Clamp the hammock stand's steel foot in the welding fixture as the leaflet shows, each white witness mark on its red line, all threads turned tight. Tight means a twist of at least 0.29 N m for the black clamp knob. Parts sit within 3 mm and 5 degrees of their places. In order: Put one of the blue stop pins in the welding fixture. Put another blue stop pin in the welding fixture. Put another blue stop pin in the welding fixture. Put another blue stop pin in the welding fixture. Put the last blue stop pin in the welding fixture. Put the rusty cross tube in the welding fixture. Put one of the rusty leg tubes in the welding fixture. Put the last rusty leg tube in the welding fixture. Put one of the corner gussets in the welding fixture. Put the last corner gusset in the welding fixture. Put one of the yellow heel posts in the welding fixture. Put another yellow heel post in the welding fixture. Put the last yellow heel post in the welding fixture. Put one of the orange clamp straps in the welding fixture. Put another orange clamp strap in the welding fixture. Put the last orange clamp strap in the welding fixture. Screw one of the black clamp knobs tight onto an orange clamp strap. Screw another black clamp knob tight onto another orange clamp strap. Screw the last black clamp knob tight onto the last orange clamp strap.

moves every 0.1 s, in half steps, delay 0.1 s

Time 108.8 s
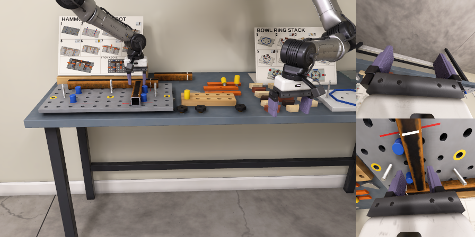C526 R457620595500600500401500490056e407524554 L584607479500600500402500480094e641564538

R530468566500464500500
R533488572500462500500
R533496572500462500500
R532500571500462500500
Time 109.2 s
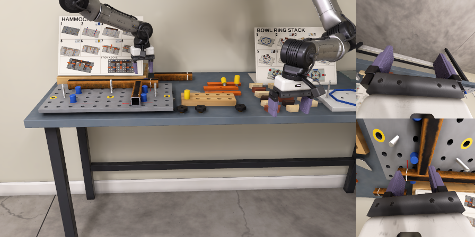C526 R464616610500600500407500463056e410533561 L584607479500600500402500480094e641564538

R530502571500462500500e530556535
R532500571500462500500
R533500568500462500500
R531500569500462500500
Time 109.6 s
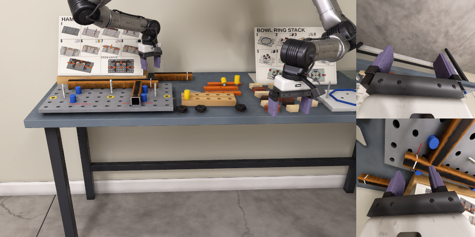C526 R470616623500600500419500441056e415542567 L584607479500600500402500480094e641564538

R530500571500462500500
R532500571500462500500
R532500571502462501500
R532500571502464501500
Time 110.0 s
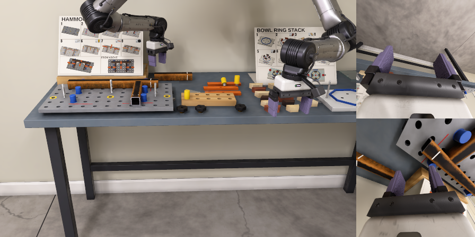C526 R477616638500600499440500420056e423551577 L584607479500600500402500480094e641564538

R530500571500464500500
R531500569500462500500
R533500570500462500500
R533500570500462500500
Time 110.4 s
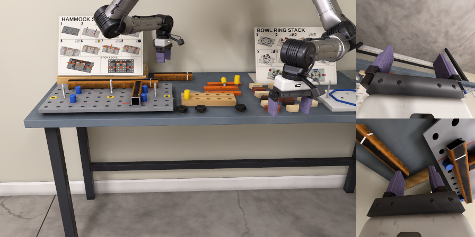C526 R485616655500600499468499405056e436560591 L584607479500600500402500480094e641564538

R530502571502462501500e557526546
R530504571502462501500e556518550
R530526562500466500500e545504553
R524556554500472500500e546506547
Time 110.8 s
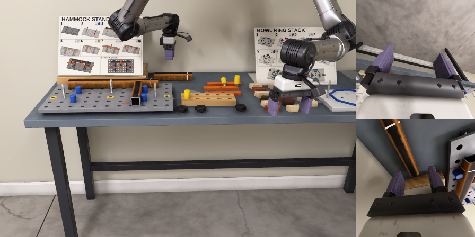C526 R492619670500600499495499400056e448563602 L585607479500600500402500480094e641564538

R515570537502480501500
R508562515
R501542503
R498518499
